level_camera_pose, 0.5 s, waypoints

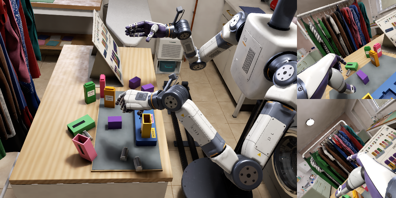R -6 457 1012, -64 13 -76, -77 -9 63, 96, tips 15 -12 123, 21 106 124, 4 106 125, -13 107 122, -28 104 102. L -22 619 712, -29 90 33, 93 35 -14, 52, tips 14 -1 125, 15 -92 126, 6 -43 74, -10 -40 66, -21 -39 60. Base. Camera 796, 5 62 78, 100 -9 0
R498614503436513424423491563096t500500500i500500500m500500500r500500500l500500500 L495655428471590533593535486052t500500500i500500500m500500500r500500500l500500500 B500500500

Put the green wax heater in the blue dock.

L459662433454589495575536444052
